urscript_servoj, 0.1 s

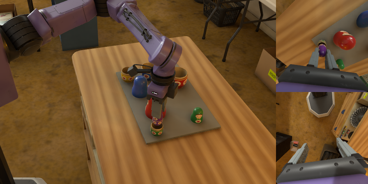R joints 151 25 62 113 -10 -93 95, 356 -47 254, 0 0 -100, 0 100 0, 94. L joints 145 76 34 101 -46 -104 69, 467 441 110, 0 0 -100, -30 95 0, 24. Torso joints 702. Base. Camera 871 -113 768, -50 57 -65, 72 69 4
servoj([2.6429, 0.4449, 1.0867, 1.9784, -0.1757, -1.6217, 1.6660]) # right
rq_move(0) # right
servoj([2.5254, 1.3189, 0.6021, 1.7650, -0.8060, -1.8150, 1.2040]) # left
rq_move(189) # left
set_torso([0.702])
set_base([0.000, 0.000, 0.0000])

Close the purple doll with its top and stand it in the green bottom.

servoj([2.5000, 1.3225, 0.5958, 1.7692, -0.8372, -1.7746, 1.1865]) # left
rq_move(252) # left
set_base([0.000, 0.000, 0.0002])
